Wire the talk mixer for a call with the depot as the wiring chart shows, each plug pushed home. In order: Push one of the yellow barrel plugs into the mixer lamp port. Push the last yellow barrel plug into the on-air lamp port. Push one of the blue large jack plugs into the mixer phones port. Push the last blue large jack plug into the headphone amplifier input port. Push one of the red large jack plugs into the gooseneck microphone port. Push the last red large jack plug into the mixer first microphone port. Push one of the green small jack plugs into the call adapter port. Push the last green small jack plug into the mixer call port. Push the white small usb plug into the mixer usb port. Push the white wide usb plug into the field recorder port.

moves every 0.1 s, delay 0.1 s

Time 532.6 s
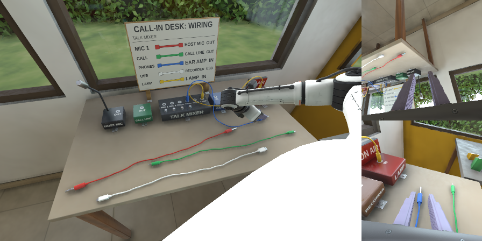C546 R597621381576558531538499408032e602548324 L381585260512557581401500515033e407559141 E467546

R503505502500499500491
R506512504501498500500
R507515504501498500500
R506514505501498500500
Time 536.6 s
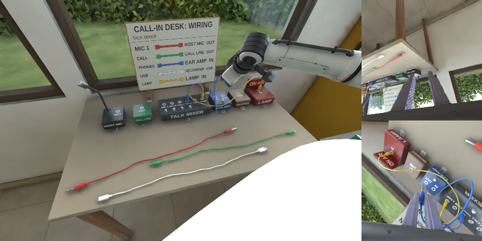C546 R555589399507577563423544454014e613538315 L381585260512557581401500515033e407559141 E467546

R488501535496514525500
R491515529495513523500
R493527521495512520500
R497534511497509513500
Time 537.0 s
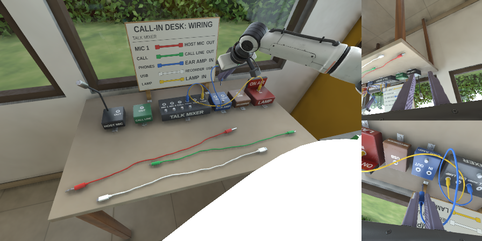C546 R549592413491581558405510471014e609538320 L381585260512557581401500515033e407559140 E467546

R500534502498504506500
R501527498499501502500
R501517498
R500508499
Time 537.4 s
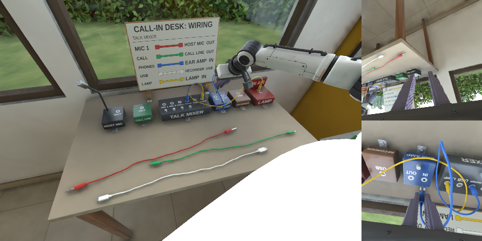C546 R548605414486582556403500477014e607541321 L381585260512557581401500515033e407559140 E467546

R500503500
hold
hold
hold
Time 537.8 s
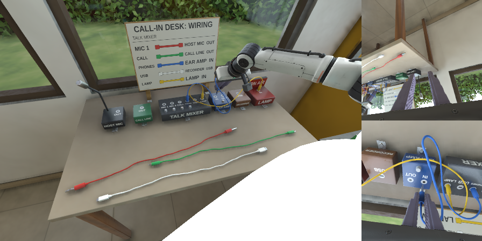C546 R549606414486582556403500477014e607542321 L381585260512557581401500515033e407559141 E467546

hold
hold
hold
R500502500
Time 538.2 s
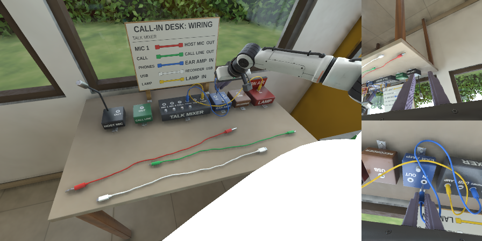C546 R548606414487582556403500477014e607542321 L381585260512557581401500515033e407559141 E467546

R499508500
R498512500501501501500
R499511500
R500509500500500500500
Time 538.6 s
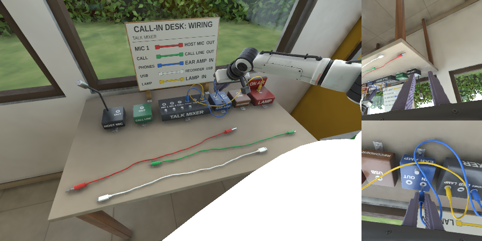C546 R548610414486581557403499477014e607542321 L381585260512557581401500515033e407559140 E467546

R501508500
R501509500
R501509500
R501511500
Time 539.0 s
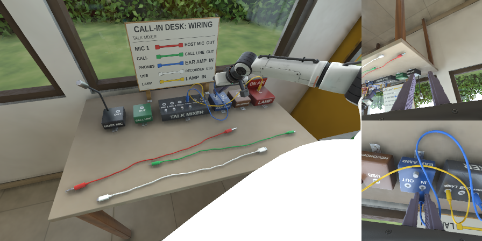C546 R548612415486581557403499477014e607543321 L381585261512557581401500515033e407559141 E467546

R501512500
R501510500
R501511500
R501513500
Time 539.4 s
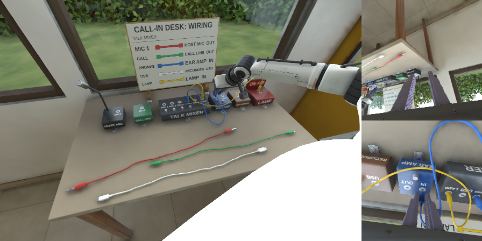C546 R548614415486580558403499477014e607544322 L381585261512557581401500515033e407560141 E467546

R501514499498500499500
R501515499
R501515499497500499500
R501512499
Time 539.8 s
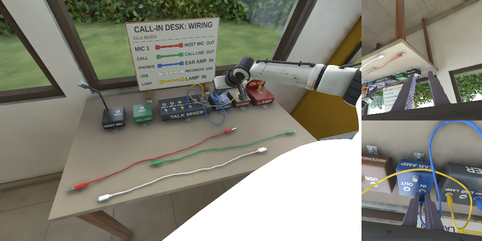C546 R548616415486580558403499477014e606544322 L381585261512557581401500515033e407559141 E467546

R501512498497500499500
R501512498
R501512498497500499500
R501512498
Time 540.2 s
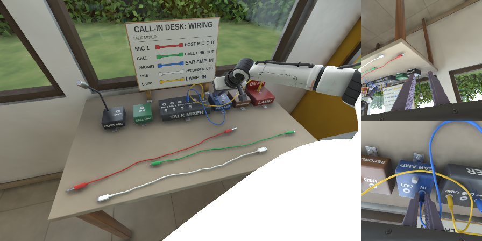C546 R548617415486581557403499477014e606545322 L381585261512557581401500515033e407559141 E467546

R501513498
R501514498
R501515498
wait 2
R500502500
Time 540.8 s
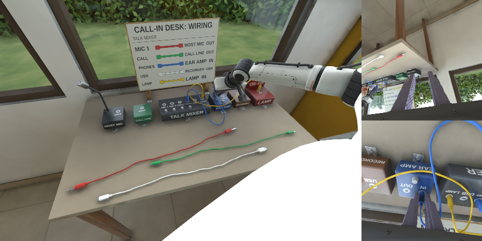C546 R548617415486580558403499477014e606545322 L381585261512557581401500515033e407560141 E467546

hold
R500502500
hold
hold
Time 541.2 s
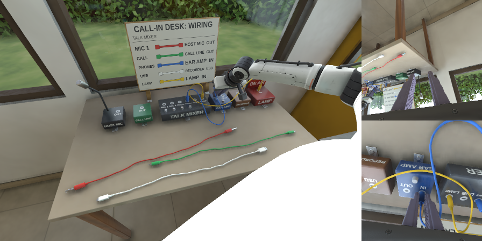C546 R548617415487582556403500477014e605545322 L381585261512557581401500515033e407559141 E467546

R500502500499500500518
hold
hold
hold
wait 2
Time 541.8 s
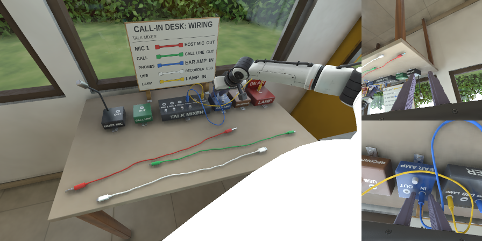C546 R548617415487582555403500477032e605545322 L381585260512557581401500515033e407559140 E467546

R500499499
R501496497
R502491494
R503484487
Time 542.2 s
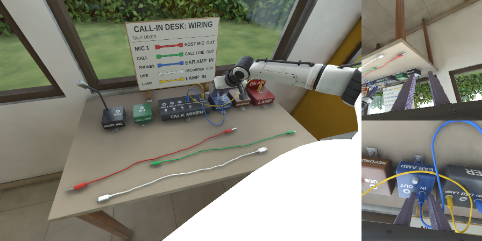C546 R548616414487582555403499477032e606544322 L381585260512557581401500515033e407559140 E467546

R505479479
R508478467500501502500
R509480456500502504500
R506485448499503508500
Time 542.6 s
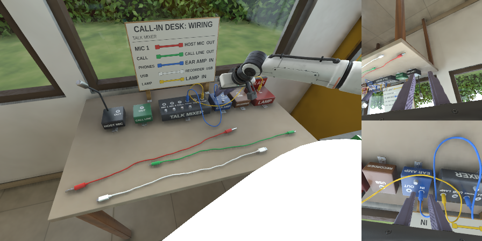C546 R551607402486582556402498478032e613540315 L381585260512557581401500515033e407559140 E467546

R498491445498505513500
R483496448496507516500
R469499455494507518500
R458501464493507519500
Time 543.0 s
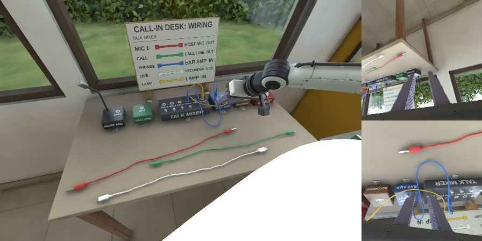C546 R547603379474580555403478487032e624532301 L381585261512557581401500515033e407559141 E467546

R453502470492507519500
R450502473491507519500
R450502474489506518500
R450502475488506518500
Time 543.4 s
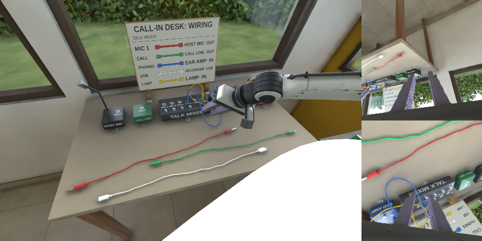C546 R526604366458576549413451502032e623533303 L381585260512557581401500515033e407559141 E467546

R451501475487506517500
R452501474486505516500
R452501473485505515500
R452501471483505514500e479511523
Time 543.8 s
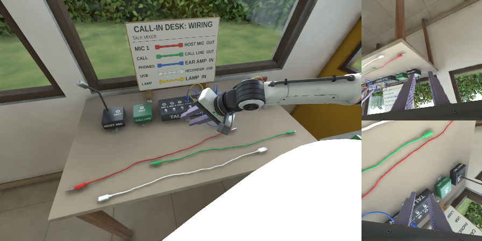C546 R505604354443573538429433522032e616539312 L381585260512557581401500515033e407559141 E467546

R453500470482505514500
R454499470481505513500
R455501468480504511500
R454500469480504509500
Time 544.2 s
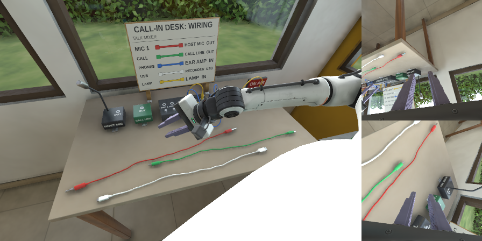C546 R484604341431569522445430547032e606545321 L381586260512557581401500515033e407559141 E467546

R455501469479503508500
R455501470478503507500e466516517
R455501471477503506500e464514516
R455500473477503504500
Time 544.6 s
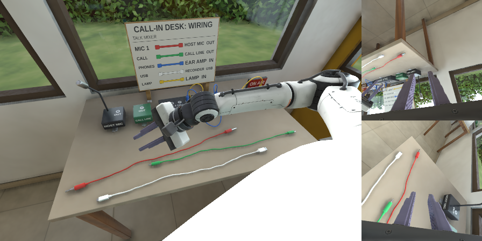C546 R464605327424565503456445570032e592553330 L381585260512558581401500515033e407559140 E467546

R455500474477502503500
R456502474477502501500
R456504475477502499500
R455509475479501498500e453515502
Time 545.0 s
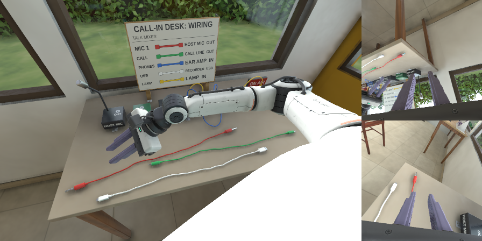C546 R444605315423561483459473587032e573560334 L381585260512558581401500515033e407559141 E467546

R456516476481501498500e454516498
R463525480486501498500
R472531486491501498500
R482527492495501499500
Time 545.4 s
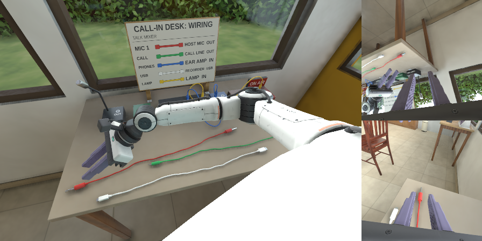C546 R426614305425558468460498592032e553568334 L381585260512558581401500515033e407559141 E467546

R491519496499500500500
R497509499
hold
R501501501
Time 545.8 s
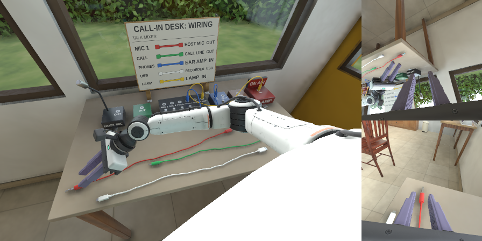C546 R422620304425557467460501592032e547573330 L381585260512557581401500515033e407559141 E467546

hold
R500501500500500500491
R496506499
R492512498
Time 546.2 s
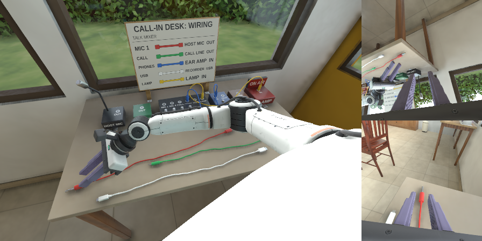C546 R422621304425557467460501592032e547573330 L381585260512557581401500515033e407559141 E467546

R490516497501500500500
R490516496
R492513497
R495510498
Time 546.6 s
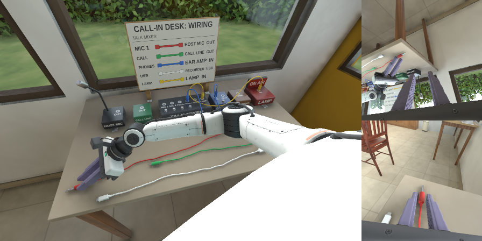C546 R418628302425557467460500592023e543576328 L381585260512557581401500515033e407559141 E467546

R497506499
R498503500
hold
hold
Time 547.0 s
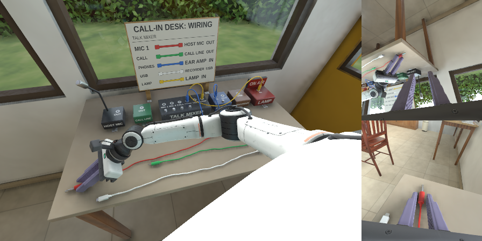C546 R417629302425557467460500592023e541578327 L381585260512557581401500515033e407559141 E467546

R499503500500500500477
hold
hold
hold
hold
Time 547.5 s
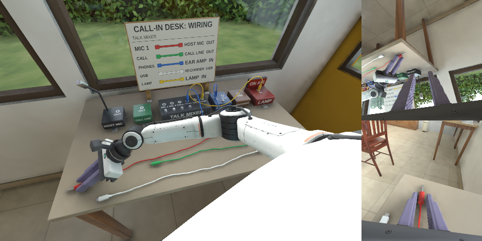C546 R416629302425557467460500592020e541578326 L381585260512557581401500515033e407559141 E467546

hold
hold
hold
R500495500
R500484501501500500500e502488507
